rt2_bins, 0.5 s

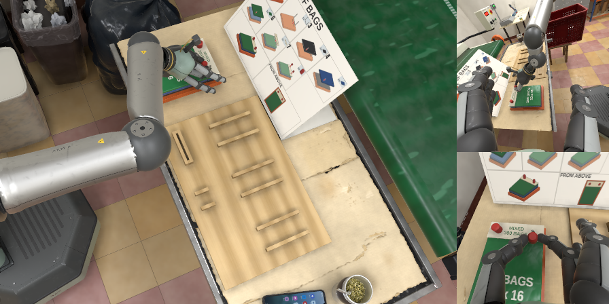R 727 -69 876, 74 -5 -67, -3 -100 4, 12, tips 0 -16 145, 23 77 145, 0 14 146, -23 78 145. L 567 140 1128, 2 -91 -41, -93 14 -35, 126, tips 0 76 145, 23 -74 147, 0 -74 147, -23 -74 147. Base. Camera 281 -617 2013, 29 24 -93, 82 -56 12

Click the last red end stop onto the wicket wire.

0 136 127 127 127 126 128 254 128 128 128 128 128 128 128 128 128 128 128 128 128 128 128 128 128 128 0 128 128 128 128 128 128 128 128 128 128 128 128 128 128 128
